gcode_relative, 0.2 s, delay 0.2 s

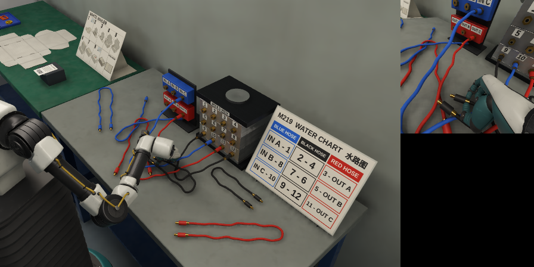R 454 -351 869, -6 38 -92, 99 -7 -9, 3, tips 17 33 107, 18 57 109, 7 45 63, -10 42 56, -22 42 51. Base. Camera -530 -1052 2010, 68 36 -64, 47 -88 1

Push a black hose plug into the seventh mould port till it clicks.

G91 G1 X-0.4 Y-1.0 Z19.3 A0.0 B0.0 C0.0 S0.0
